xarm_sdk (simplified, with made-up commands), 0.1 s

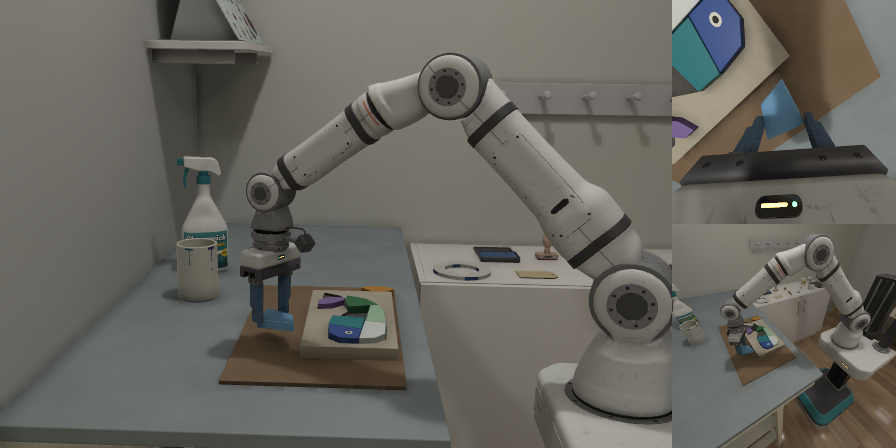R 628 -199 72, 1 0 -100, 54 84 1, 58. Base. Camera 405 1018 509, 8 -97 -22, -100 -9 1
arm.set_servo_cartesian([628.0, -198.9, 72.1, 179.7, 0.5, 147.6])
arm.set_gripper_position(446)
base.move(0.0, 0.0, 0.0)

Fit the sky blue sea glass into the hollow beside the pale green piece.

arm.set_servo_cartesian([600.0, -217.4, 86.3, 179.0, 0.2, 165.6])
arm.set_gripper_position(417)
